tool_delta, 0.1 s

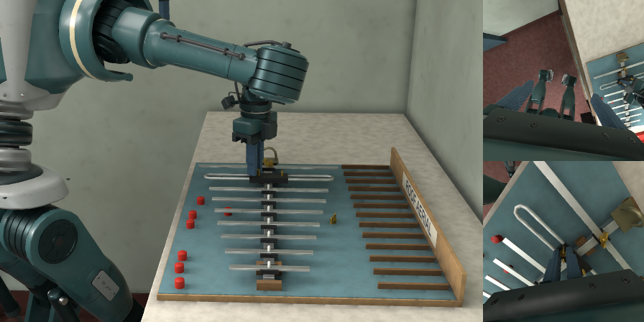R 30 504 1327, -1 100 0, 54 0 84, 11. L -226 227 1535, 0 100 0, 82 0 -57, 110. Base. Camera 564, 0 34 94, 100 0 0

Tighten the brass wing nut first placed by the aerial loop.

R500500500500500523489
